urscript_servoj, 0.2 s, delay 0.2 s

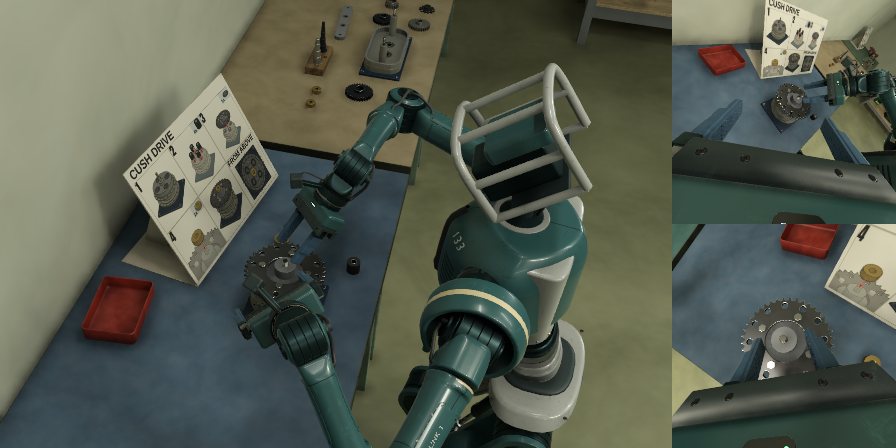R joints 94 23 -81 112 -109 71 45, 448 62 1030, 42 46 -78, 74 -67 1, 56. L joints 19 68 31 118 -65 87 7, 375 318 1172, 54 -68 -50, -62 -72 30, 110. Torso joints 349. Base. Camera 5 1147 2168, 23 -70 -67, -94 -35 5
servoj([1.6340, 0.3941, -1.4089, 1.9593, -1.9111, 1.2332, 0.7883]) # right
rq_move(125) # right
servoj([0.3395, 1.1946, 0.5414, 2.0586, -1.1413, 1.5196, 0.1184]) # left
rq_move(0) # left
set_torso([0.349])
set_base([0.000, 0.000, 0.0000])

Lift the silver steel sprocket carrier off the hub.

servoj([1.6311, 0.3809, -1.4091, 1.9606, -1.9265, 1.2367, 0.8284]) # right
